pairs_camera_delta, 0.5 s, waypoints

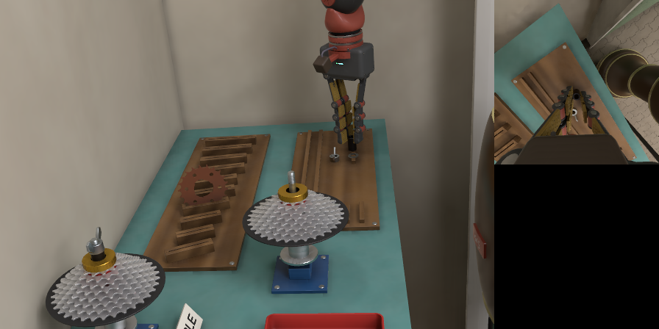R 207 -64 1325, 13 90 43, 78 18 -60, 15. Base. Camera 577, -12 -90 -43

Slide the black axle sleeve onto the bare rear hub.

position x=-65 y=+3 z=-180 rotation rx=-1.3 ry=-11.2 rz=-5.4 grip=-5
